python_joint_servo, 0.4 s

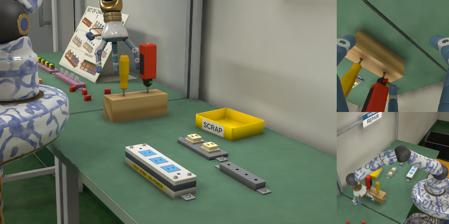R joints -16 51 0 71 -12 69 37, 583 104 132, -12 -23 -96, 96 -27 -6, 125, tips 0 -71 147, 61 36 147, -61 36 147. Torso joints 589. Base. Camera -674 -937 467, 80 53 -28, 56 -83 3
arm.servo_j([-0.281, 0.882, 0.007, 1.245, -0.208, 1.211, 0.650])
arm.gripper.move(0.125)
arm.move_thumb(0.000, -0.071, 0.147)
arm.move_index(0.061, 0.036, 0.147)
arm.move_middle(-0.061, 0.036, 0.147)
torso.move(0.589)
base.move(0.000, 0.000, 0.000)

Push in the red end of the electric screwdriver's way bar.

arm.servo_j([-0.282, 0.889, 0.006, 1.255, -0.208, 1.189, 0.653])
arm.gripper.move(0.126)
arm.move_thumb(0.000, -0.071, 0.146)
arm.move_index(0.062, 0.035, 0.146)
arm.move_middle(-0.062, 0.035, 0.146)
